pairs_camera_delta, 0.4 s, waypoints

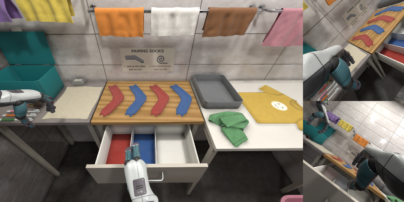R -64 229 519, -12 1 99, -17 -98 -1, 64, tips 21 16 153, 30 100 155, 6 101 155. L -477 66 588, -4 73 68, -33 63 -70, 72, tips 21 -12 153, 30 -104 155, 6 -104 154. Base. Head 0 42. Camera 1417, 0 -74 -67

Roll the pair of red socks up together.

R: position x=-59 y=-73 z=+23 rotation rx=-19.2 ry=-8.7 rz=-15.6 grip=+8 thumb thumb_x=+0 thumb_y=-5 thumb_z=+0 index index_x=+0 index_y=+3 index_z=+0 middle middle_x=+0 middle_y=+3 middle_z=+0 | L: position x=+78 y=-57 z=+68 rotation rx=+1.6 ry=+10.1 rz=+11.9 grip=+1 thumb thumb_x=+0 thumb_y=+1 thumb_z=+0 index index_x=+0 index_y=+0 index_z=+0 middle middle_x=+0 middle_y=+0 middle_z=+0 | base forward=+0 left=+0 turn_left=+0.0
